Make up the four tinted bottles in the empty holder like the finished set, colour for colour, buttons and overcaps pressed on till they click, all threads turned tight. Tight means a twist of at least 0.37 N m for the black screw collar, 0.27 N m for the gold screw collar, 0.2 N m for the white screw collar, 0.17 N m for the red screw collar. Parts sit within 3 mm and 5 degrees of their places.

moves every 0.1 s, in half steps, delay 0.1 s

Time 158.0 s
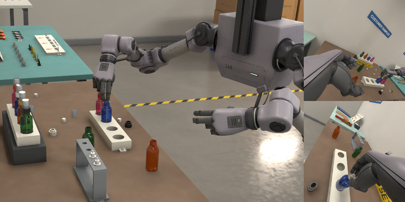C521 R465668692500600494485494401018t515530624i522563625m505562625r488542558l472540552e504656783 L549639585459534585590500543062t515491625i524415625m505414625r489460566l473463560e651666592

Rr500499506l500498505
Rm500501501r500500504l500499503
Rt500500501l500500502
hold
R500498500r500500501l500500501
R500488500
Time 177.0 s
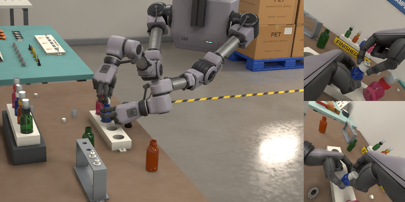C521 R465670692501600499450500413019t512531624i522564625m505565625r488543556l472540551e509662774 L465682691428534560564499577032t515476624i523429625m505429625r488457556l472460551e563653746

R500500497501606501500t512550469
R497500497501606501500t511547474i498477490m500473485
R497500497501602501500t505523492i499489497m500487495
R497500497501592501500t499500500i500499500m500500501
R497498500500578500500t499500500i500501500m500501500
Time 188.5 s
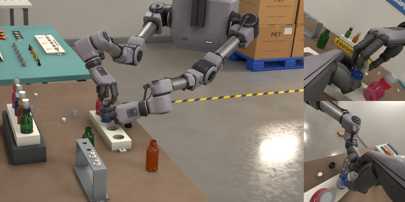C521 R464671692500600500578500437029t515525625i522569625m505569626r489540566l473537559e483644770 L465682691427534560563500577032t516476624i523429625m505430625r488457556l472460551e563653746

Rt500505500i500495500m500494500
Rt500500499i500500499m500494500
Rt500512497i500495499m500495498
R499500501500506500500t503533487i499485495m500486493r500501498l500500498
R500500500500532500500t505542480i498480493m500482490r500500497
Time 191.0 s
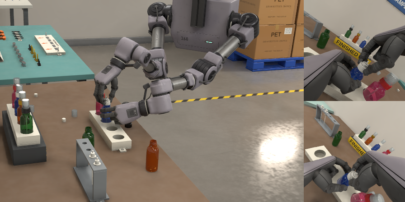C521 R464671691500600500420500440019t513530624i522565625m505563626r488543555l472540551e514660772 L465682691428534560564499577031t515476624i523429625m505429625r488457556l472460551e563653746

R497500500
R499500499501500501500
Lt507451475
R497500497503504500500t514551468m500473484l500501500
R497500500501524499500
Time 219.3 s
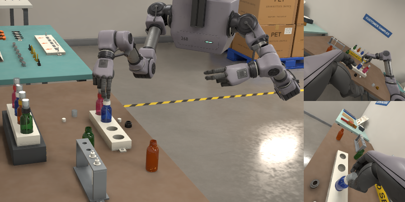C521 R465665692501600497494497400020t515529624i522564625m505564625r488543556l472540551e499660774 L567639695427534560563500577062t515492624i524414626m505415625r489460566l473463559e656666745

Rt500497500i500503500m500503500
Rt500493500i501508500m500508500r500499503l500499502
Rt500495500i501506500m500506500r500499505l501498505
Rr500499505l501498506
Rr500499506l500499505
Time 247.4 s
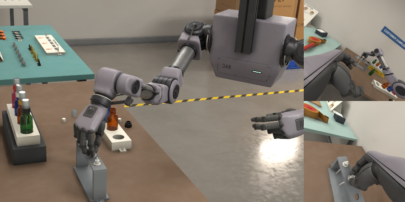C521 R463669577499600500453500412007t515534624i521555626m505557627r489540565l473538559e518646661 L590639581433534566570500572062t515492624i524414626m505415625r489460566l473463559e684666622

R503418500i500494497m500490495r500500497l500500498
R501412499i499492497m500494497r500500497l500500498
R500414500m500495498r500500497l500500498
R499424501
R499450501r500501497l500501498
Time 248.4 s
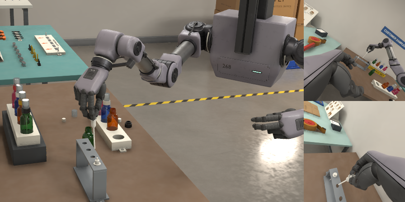C521 R463640577500600500453500412004t515535624i521556625m505554625r488541557l473539552e516629656 L590639581433534566570500572062t515492624i524414626m505415625r489460566l473463559e684666622

Rr500501499l500501499 B499500499
B492499491
B479497476
B464495459
B452494445
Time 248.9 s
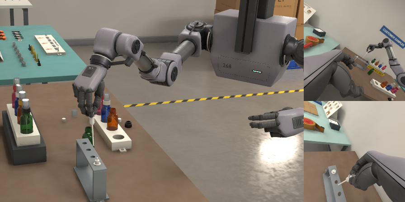C521 R461639584499600500450499414004t515535624i521556625m505554625r488543555l472540551e515629662 L587638584435534568572500569062t515492624i524414626m505415625r489460566l473463559e682666624

B446494438
B444495435
B445495437
B452495444
B462496455
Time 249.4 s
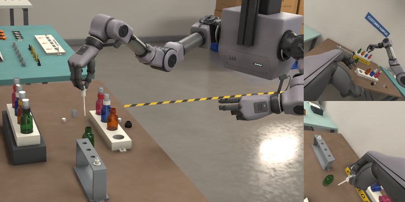C521 R447640648500600500431500427004t515535624i521556625m505554625r488543555l472540551e518630710 L570639619452534581586500551062t515492624i524414626m505415625r489460566l473463559e672666634

Rm500496499 B476497471
B491499489
hold
hold
hold
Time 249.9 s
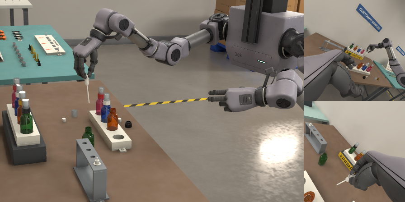C521 R446640673500600500425499434004t515535624i521556625m505554626r488543555l472540551e523630729 L566639633460534585590500543062t515492624i524414626m505415625r489460566l473463559e668666639

hold
hold
hold
R517500499500496500500
R538500500501492501500
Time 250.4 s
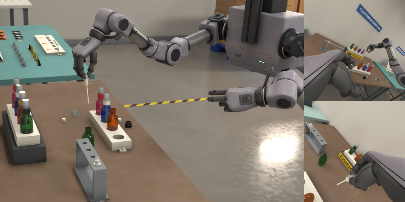C521 R446640673499600500425500434004t515535624i521556625m505554626r488543555l472540551e522630729 L566639632460534585590500543062t515492624i524414626m505415625r489460566l473463559e668666639

R565502500500488503500
R583502498500486506500t501513496i499491496m500495497
R589506498502484504500t501514495i499490496
R579508500501484501500t502516495i499489496m500494497
R555506499501488501500
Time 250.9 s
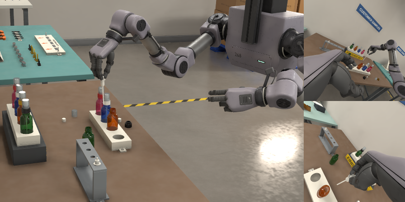C521 R464640673496600500433497426004t515535624i521556625m505554625r488543555l472540551e532643726 L566639632460534585590500543062t515492624i524414626m505415625r489460566l473463559e668666639

R533504500501494501500
R517502499t502513496i499491496m500495498
Rt501510497i499492497m500496499
hold
Rm500496498
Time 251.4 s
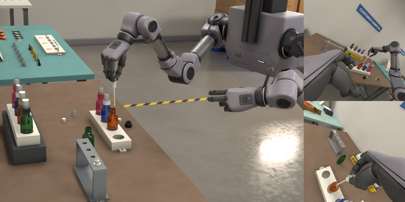C521 R472641673494600500437497422004t515535624i521556625m505554626r488543555l472540551e538648724 L566639633460534585590500543062t515492624i524414626m505415625r489460566l473463559e668666639

R500500500500498500500
R500500500
hold
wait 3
R499498499
hold
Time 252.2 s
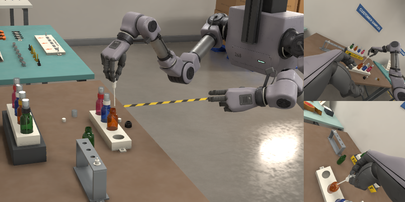C521 R472641673495600500438497422004t515535624i521556625m505554626r488543555l472540551e538648724 L566639633460534585590500543062t515492624i524414626m505415625r489460566l473463559e668666639

hold
hold
R501504499500500503500
R501506499502500504500
R501514499500500506500
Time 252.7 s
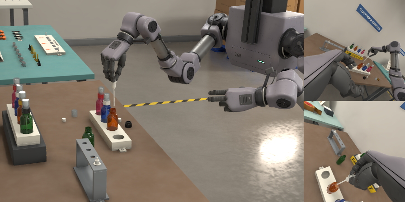C521 R472642673493600500438496422004t515535624i521556625m505554626r488543555l472540551e538648724 L566639633460534585590500543062t515492624i524414626m505415625r489460566l473463559e668666639

R499526499502502507500
R500544500
R500558500
R500564500
R500564500
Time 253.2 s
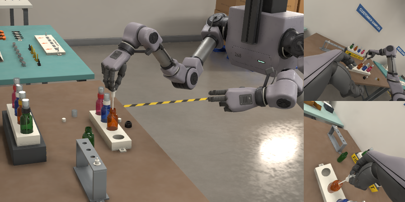C521 R472652672490599502437495422004t515535624i521556625m505554626r488543555l472540551e542654725 L566639632460534585590500543062t515492624i524414626m505415625r489460566l473463559e668666639

R500556500
R500546500
R500534500
R500528500
R500524500
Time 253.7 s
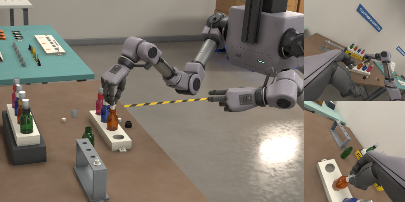C521 R472665672490599502437495422004t515535624i521556625m505554626r488543555l472540551e546662728 L566639633460534585590500543062t515492624i524414626m505415625r489460566l473463559e668666639

R500520500
hold
R500504500
Rt502511497i499491497m500497499
Rt502512496
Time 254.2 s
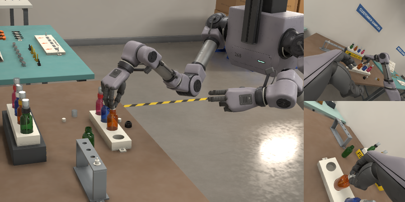C521 R472668672490599501437495422004t515535624i521556625m505554626r488543555l472540551e547664729 L566639632460534585590500543062t515492624i524414626m505415625r489460566l473463559e668666639

Rt502514495i499490496m500496498
Rt502516494
Rt502512496i499492497
Rt501504499i500497499m500499500
Rt500499500i500501500m500501500
Rt500499500
Rt500499500i500501500m500501500
Rt500499500i500501500m500502500
Rt500497500i500503500m500504501
Rt500493500i501508500m500510500r500499503l500499502
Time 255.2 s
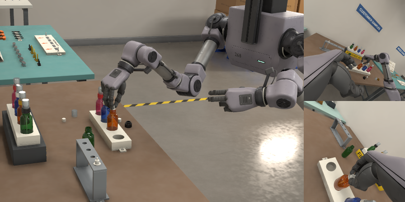C521 R472668672490599501437495422008t515533624i521558626m505555625r488543555l472540551e547664729 L566639632460534585590500543062t515492624i524414626m505415625r489460566l473463559e668666639

R500500500t500494500m500513500r500499505l501498505
Rt500497500i500504500m500512500r500499505l501497506
Rt500501500m500508500r500499506l500498505
Rm500499500r500499505l500500504
Rm500496500r500499504
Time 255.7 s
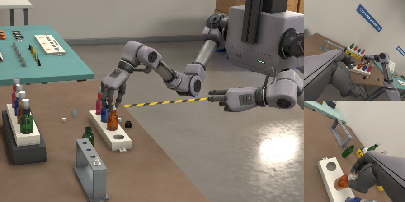C521 R472669672490599502437495422024t515527624i522565626m505569625r489541561l473537557e547664729 L566639633460534585590500543062t515492624i524414626m505415625r489460566l473463559e668666639

Rt500501500l500500502
R500498500r500500501
R500488500r500500501
R500476503t500498500i500502500m500502500
R496464519500502500500t500494500i501506500m500505500
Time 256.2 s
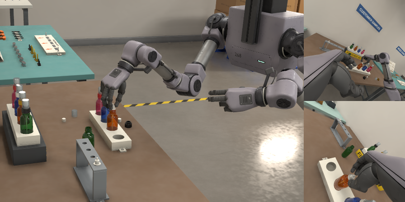C521 R472668673490599502437495422021t515529624i522565626m505565625r489540566l473538560e546663729 L566639633460534585590500543062t515492624i524414626m505415625r489460566l473463559e668666639

R493456537499506499500t500491500i501509500m500508500
R488456566500510497500t500491500i501508500m500508500
R485464587500514497500
R481476600500516497500
R481488605501518496500t500499500
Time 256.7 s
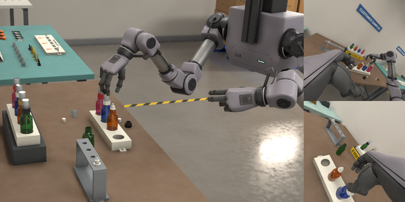C521 R469657686491600501432495427040t515519624i523575626m505575625r489540566l473538560e541663733 L566639632460534585590500543062t515492624i524414626m505415625r489460566l473463559e668666639

R481496608500518494500
R481498608498518496500
R480504607500518497500
R480510607500518497500
R481520603498516496500
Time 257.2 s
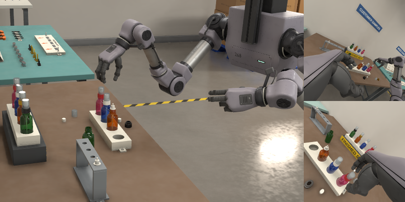C521 R464656715494600502420496440042t515518624i523575626m505575625r489540566l473537560e530670753 L566639632460534585590500543062t515492624i524414626m505415625r489460566l473463559e668666639

R483530598498516496500
R482546595498516496500
R485558590498514496500
R486568583500514497500
R487574578499514499500
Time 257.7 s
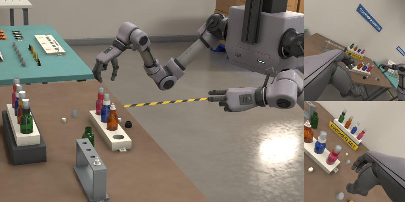C521 R459666742498600501412499452042t515518624i523575626m505575625r489540566l473537560e524675791 L566639632460534585590500543062t515492624i524414626m505415625r489460566l473463559e668666639

R489578571499512499500
R488576563499510499500
R491566548499508499500
R494554538499506499500
R497534524
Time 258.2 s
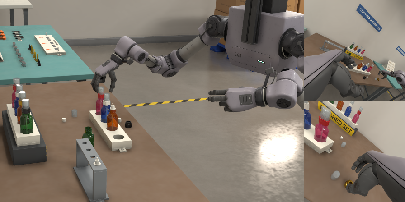C521 R456686760500600501408500462042t515518624i523575626m505575625r489540566l473537560e530670824 L566639633460534585590500543062t515492624i524414626m505415625r489460566l473463559e668666639

R496518513500502500500
hold
R500502500
hold
R500500500
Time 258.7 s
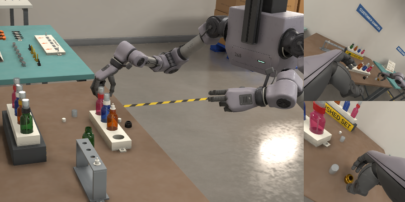C521 R456691763500600500407500464042t515518624i523575626m505575625r489540566l473537560e532668830 L566639632460534585590500543062t515492624i524414626m505415625r489460566l473463559e668666639

hold
hold
hold
R500508500
R500518500
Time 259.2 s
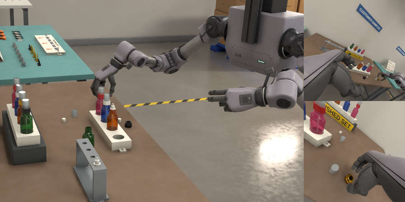C521 R456691763500600500407500464042t515518624i523575626m505575625r489540566l473537560e532669829 L566639632460534585590500543062t515492624i524414626m505415625r489460566l473463559e668666639

R499526499
R497528500t500502500i500497500m500499500
R499522501t500505500i499494500m500496500
R500512500t500505500
Rt500505500i499494500m500496500
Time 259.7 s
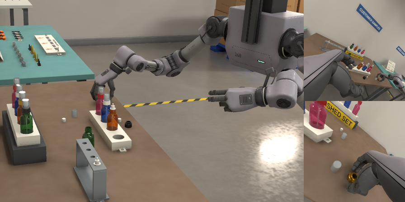C521 R455697763500600500407500464038t515520624i523572626m505574625r489540566l473537560e534672828 L566639632460534585590500543062t515492624i524414626m505415625r489460566l473463559e668666639

Rt500504500i499494500m500496500
Rt500504500i499494500m500496500
Rt500504500i499494499m500496500
Rt500499500i500498499m500496500
Rt500499500m500496501
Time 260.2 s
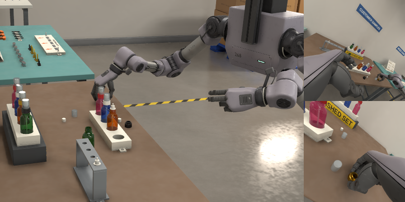C521 R455698763500600500407500464025t515525625i522564626m505567625r489540566l473537560e535673827 L566639633460534585590500543062t515492624i524414626m505415625r489460566l473463559e668666639

Rm500496500
Ri500501500m500495500
R500492500t500503499m500499499
R500480500t501511498i500497499m500496498r500500499l500500499
R500458500t502519495i499492498m500493497r500500497l500500497
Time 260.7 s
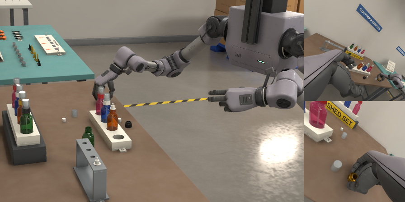C521 R455697763500600500407500464025t515523625i522564625m505563626r489540566l473537560e534672827 L566639632460534585590500543062t515492624i524414626m505415625r489460566l473463559e668666639

R499444501t502522494i499490497m500489496
R499452501m500489495r500500497l500500497
R500468500t501514497i499493499m500491497r500500497l500500498
R501486499l500500498
Ri500494498r500500497l500500498
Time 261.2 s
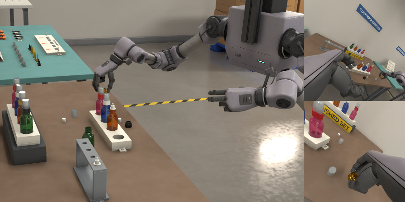C521 R455686764500600500407500464021t515527624i522563625m505563625r489540562l473538556e529666831 L566639633460534585590500543062t515492624i524414626m505415625r489460566l473463559e668666639

Rl500501498
Rt500515496r500501497l500501498
R500496500 L497500500
R498484493500496500500r500501498l500501498 L485506505
R495468485500490500500 L468514511
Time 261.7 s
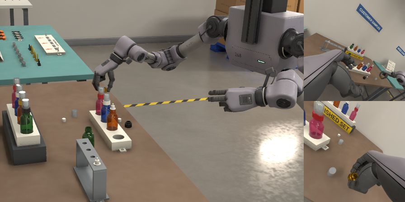C521 R455685763500600500407500464021t514526624i522563625m505563626r488541558l473538553e529665831 L566639633460534585590500543062t515492624i524414626m505415625r489460566l473463559e668666639

R490444472501482499500 L444524519
R490424461501476496500t502515496r500501499l500501499 L423532527
R492416447503470494500 L409536530
R493420439503464494500 L402540532
R497432432501462496500 L402540532
